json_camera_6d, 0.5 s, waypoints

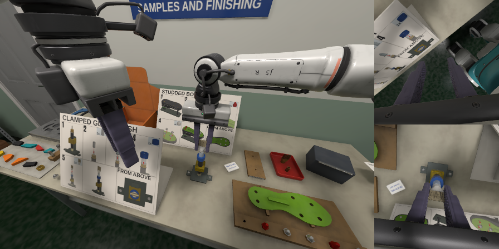R 53 80 442, 0 80 59, -97 -14 19, 27. L -123 53 246, 0 80 59, 71 42 -56, 44. Base. Camera 510, 0 -80 -60
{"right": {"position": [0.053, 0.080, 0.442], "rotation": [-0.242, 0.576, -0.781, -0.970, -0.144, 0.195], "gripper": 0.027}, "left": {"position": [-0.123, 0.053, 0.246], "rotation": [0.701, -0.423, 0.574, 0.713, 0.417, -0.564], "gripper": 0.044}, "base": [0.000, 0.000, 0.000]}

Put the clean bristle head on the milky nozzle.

{"right": {"position": [0.053, 0.086, 0.446], "rotation": [-0.242, 0.577, -0.780, -0.970, -0.143, 0.195], "gripper": 0.000}, "left": {"position": [-0.124, 0.053, 0.246], "rotation": [0.701, -0.423, 0.574, 0.713, 0.416, -0.564], "gripper": 0.044}, "base": [0.000, 0.000, 0.000]}
